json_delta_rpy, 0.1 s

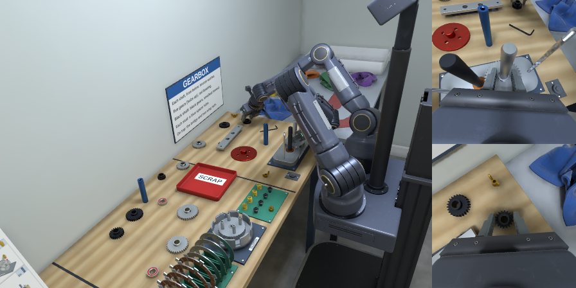R 648 -278 26, 49 -27 -83, -49 -87 0, 42. L 335 -125 58, 70 -24 -67, -33 -94 0, 31. Base. Camera -97 1165 860, 47 -71 -52, -86 -51 -9

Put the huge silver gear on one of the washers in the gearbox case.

{"left": {"grip": 0.38}}
